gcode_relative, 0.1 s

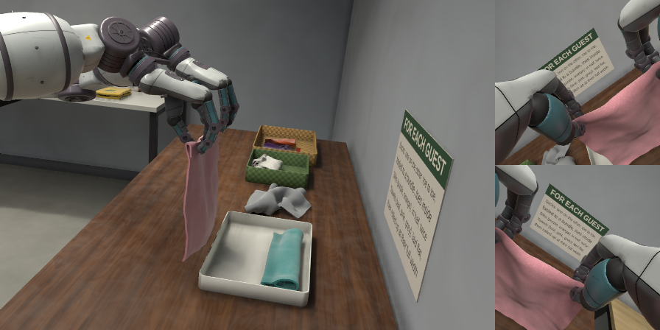R 1016 -18 1114, 26 -1 -97, 96 5 26, 1, tips 22 47 152, 29 69 154, 6 68 154. L 1021 159 1114, 26 -2 -97, -96 9 -26, 2, tips 22 -48 152, 30 -71 155, 6 -69 155. Base. Camera 1219 -923 1402, -10 94 -33, 99 14 9

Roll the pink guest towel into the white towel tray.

T1 G91 G1 X7.7 Y-0.1 Z0.7 A0.1 B-0.1 C0.0 S0.0
T2 G91 G1 X8.9 Y0.5 Z0.3 A0.3 B-0.8 C0.0 S0.0
